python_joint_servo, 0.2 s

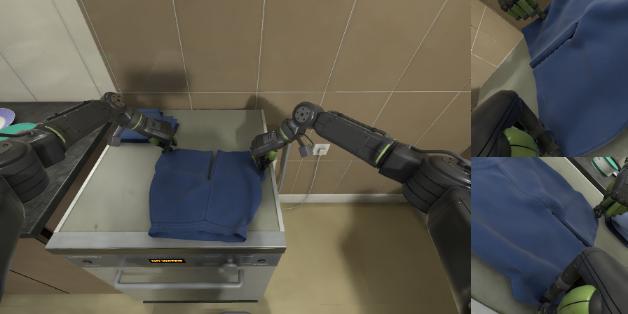R joints 72 29 -79 69 104 -63 -59, 555 -84 16, 4 0 -100, 3 100 0, 0, tips 14 39 125, 17 52 126, 6 44 65, -10 40 58, -21 40 53. L joints 80 32 -94 41 130 -64 -92, 631 237 14, 17 0 -99, -7 100 -1, 0, tips 8 -56 117, 20 -33 118, 6 -47 67, -10 -41 58, -21 -40 52. Torso joints 409. Base. Head 0 46. Camera 105 1 529, 69 0 -72, 0 -100 0
right.servo_j([1.265, 0.506, -1.375, 1.198, 1.819, -1.094, -1.029])
right.gripper.move(0.000)
right.move_thumb(0.014, 0.039, 0.125)
right.move_index(0.017, 0.052, 0.126)
right.move_middle(0.006, 0.044, 0.065)
right.move_ring(-0.010, 0.040, 0.058)
right.move_little(-0.021, 0.040, 0.053)
left.servo_j([1.404, 0.555, -1.636, 0.719, 2.265, -1.123, -1.613])
left.gripper.move(0.000)
left.move_thumb(0.008, -0.056, 0.117)
left.move_index(0.020, -0.033, 0.118)
left.move_middle(0.006, -0.047, 0.067)
left.move_ring(-0.010, -0.041, 0.058)
left.move_little(-0.021, -0.040, 0.052)
torso.move(0.409)
base.move(0.000, 0.000, 0.000)
head.move(0.000, 0.801)

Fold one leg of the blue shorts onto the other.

right.servo_j([1.263, 0.505, -1.375, 1.195, 1.819, -1.094, -1.030])
right.move_thumb(0.021, 0.081, 0.102)
right.move_index(0.025, 0.013, 0.101)
right.move_middle(0.006, 0.045, 0.063)
right.move_ring(-0.010, 0.041, 0.057)
right.move_little(-0.021, 0.041, 0.051)
left.servo_j([1.404, 0.554, -1.636, 0.717, 2.265, -1.124, -1.614])
left.move_thumb(0.018, -0.073, 0.109)
left.move_index(0.023, -0.021, 0.109)
left.move_middle(0.006, -0.046, 0.066)
left.move_little(-0.021, -0.041, 0.052)
